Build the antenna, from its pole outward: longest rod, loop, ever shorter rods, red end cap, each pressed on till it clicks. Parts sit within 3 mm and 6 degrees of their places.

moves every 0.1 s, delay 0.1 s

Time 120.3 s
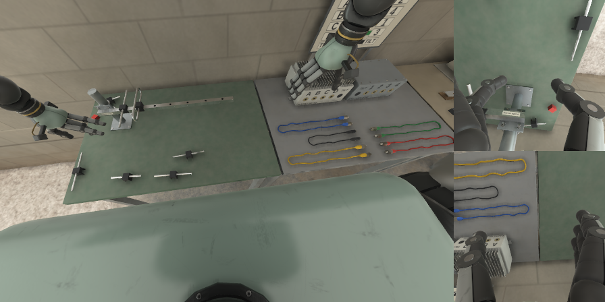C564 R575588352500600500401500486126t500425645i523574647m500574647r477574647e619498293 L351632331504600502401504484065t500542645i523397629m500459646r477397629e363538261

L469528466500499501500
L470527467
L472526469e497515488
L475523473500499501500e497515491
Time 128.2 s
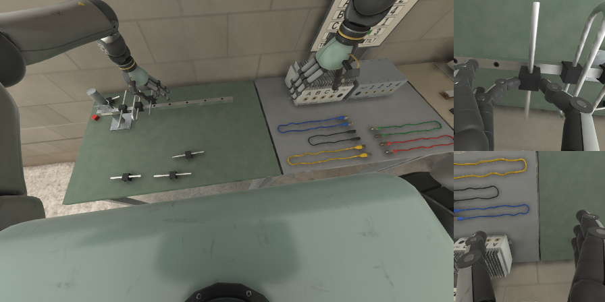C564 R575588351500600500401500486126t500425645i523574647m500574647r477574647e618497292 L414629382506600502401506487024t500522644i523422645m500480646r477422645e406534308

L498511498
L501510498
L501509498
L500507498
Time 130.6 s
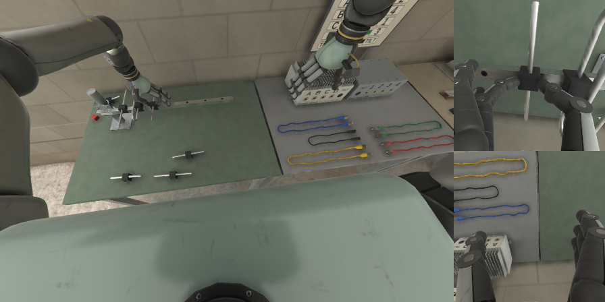C564 R575588352500600500401500486126t500425645i523574647m500574647r477574647e618497292 L413637382506600501401506487024t500521643i523422645m500479646r477422645e405540309

hold
L499498499t500471486m500544474
L499499499t500490496m500517494
Lt500501500m500500501
hold
Lm500501500
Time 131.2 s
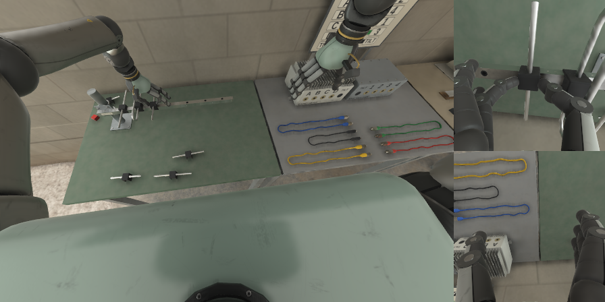C564 R575588352500600500401500486126t500425645i523574647m500574647r477574647e618497292 L413637382506600502401506487027t500522643i523422645m500477646r477422645e405540309

L500498498t500501500m500501499
L500488498t500503500m500499499
L501478496500501500500t500508500i500492496m500494499r500492496
L505477483500510500500t500512501i500486493m500489500r500486492
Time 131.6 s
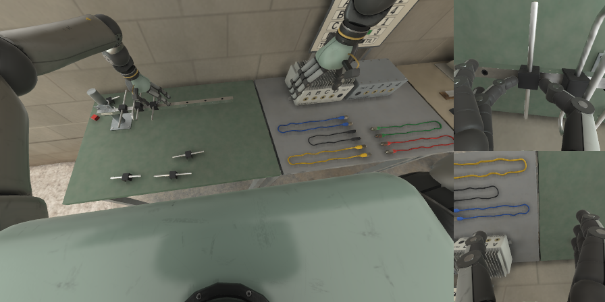C564 R575588351500600500401500486126t500425645i523574647m500574647r477574647e618497292 L413635382506600502401506487030t500524643i523422645m500476646r477422645e405539308

L510483467501519501500t500514501i500486492m500488500r500481488
L513491456501524501500t500514501i500487491m500488500r500485490
L515497451500526501500i500488491m500492500r500489492e473487478
L516502450500526501500r500493495e478489480
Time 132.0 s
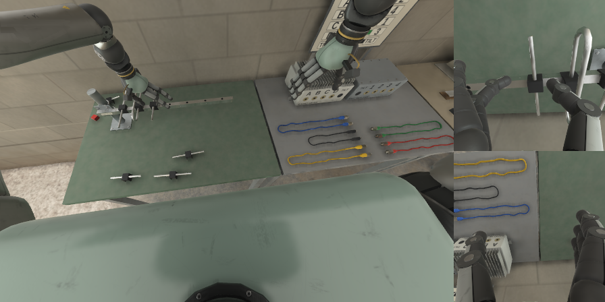C564 R575588351500600500401500486126t500425645i523574647m500574647r477574647e618497292 L417628370505600501401505511055t500537644i523407637m500464646r477405635e394531301

L516505450500526501500i500495496e480493481
L516508450500526501500i500498498r500498498e484496484
L516510451500526500500
L516514452500526500500r500498498
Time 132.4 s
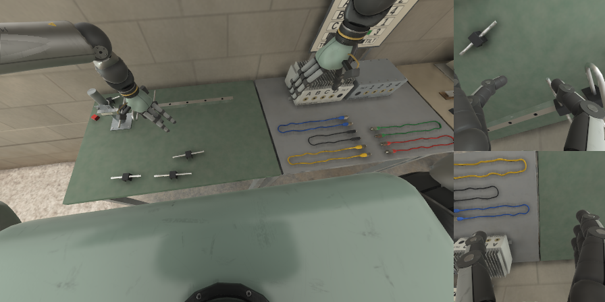C564 R575588352500600500401500486126t500425645i523574647m500574647r477574647e618497293 L424630349503600500413503549065t500542645i523398630m500459646r477399631e384527292

L515517453500526501500r500496497
L515520454499526501500
L515522455499526500500r500498498
L514523455500525500500e496518499
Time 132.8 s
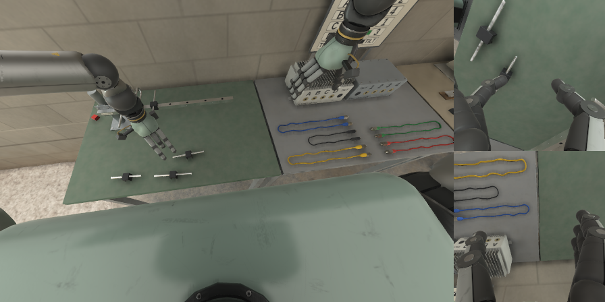C564 R575588352500600500401500486126t500425645i523574647m500574647r477574647e618497293 L431637329502600499439502579065t500543645i523397629m500459646r477398630e380529288

L514524456500525500500e496520500
L513523459499524500500e499521503
L511520465499521500500e500523503
L508515473500516500500e500518502
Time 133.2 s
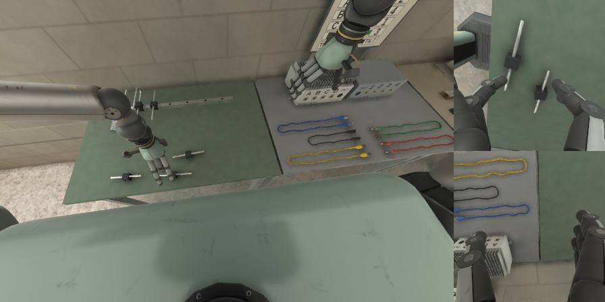C564 R575588352500600500401500486126t500425645i523574647m500574647r477574647e618497293 L437648311501600498472503596066t500543645i523397629m500459646r477397629e378537288

L506511480500511500500e502512503
L503505489500506500500e502507502
Le501503501
L500499499
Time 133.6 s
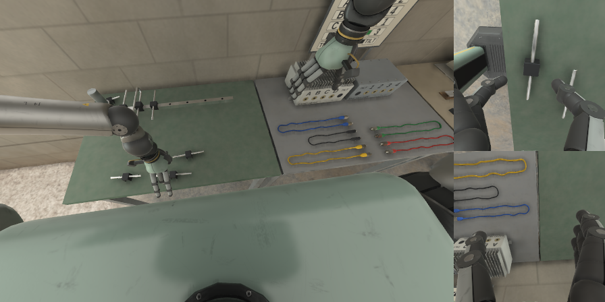C564 R575588352500600500401500486126t500425645i523574647m500574647r477574647e618497293 L440652302500600497490503599066t500543645i523397629m500459646r477397629e378542288

L499500499500500500500
hold
L500501499t500498500m500502500
L501512500500501500500t500495500m500505500
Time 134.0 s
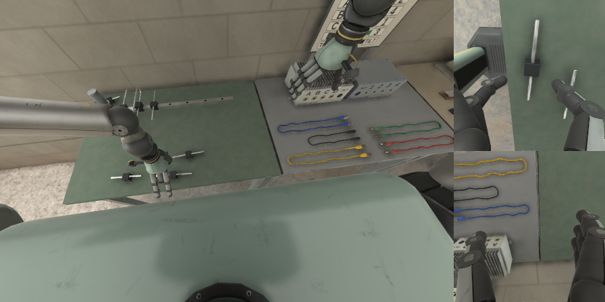C564 R575588352500600500401500486126t500425645i523574647m500574647r477574647e618497293 L440653302500600497491503600066t500543645i523397629m500459646r477397629e378543288

L501524501t500491500m500509500
L501528500501501500500t500489500m500511500
L500524500t500488500m500512500
L500514499t500488500m500512500
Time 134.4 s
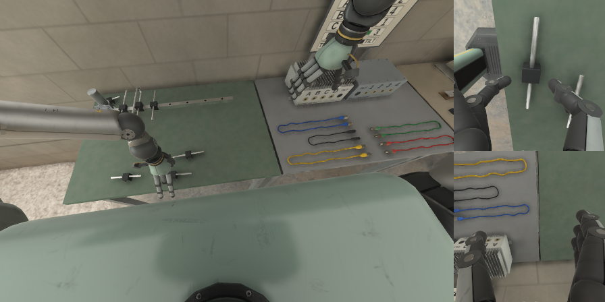C564 R575588352500600500401500486126t500425645i523574647m500574647r477574647e618497293 L440662302500600497492503600051t500536645i523397629m500467646r477397629e380548290

L500505499500500500500t500488500m500512500
Lt500496499m500505499
Lt500484495i500504503m500524491r500504504
Lt500471486i500506505m500542475r500506505
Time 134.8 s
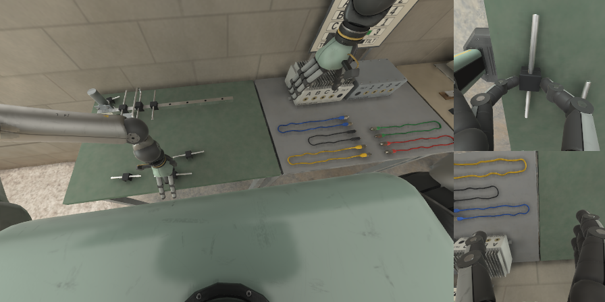C564 R575588352500600500401500486126t500425645i523574647m500574647r477574647e618497293 L440666302500600497492503600029t500525645i523397629m500478647r477397629e381551291

Lt500461478i500506505m500552461r500506505
Li500506505r500506505
Li500506505m500552461r500506505
Li500507505r500507505
